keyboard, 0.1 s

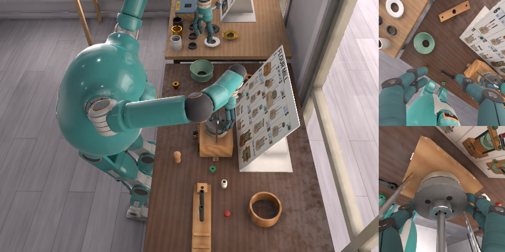R 82 1076 870, -29 93 -22, 59 0 -80, 92, tips 0 -58 145, 12 52 146, -12 51 147. L 32 876 1182, 0 100 -1, 54 -1 -84, 54, tips 0 36 145, 12 -35 146, -12 -35 147. Base. Camera 1221, -3 79 62, 100 3 0

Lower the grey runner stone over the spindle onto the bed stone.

R> f2 x16
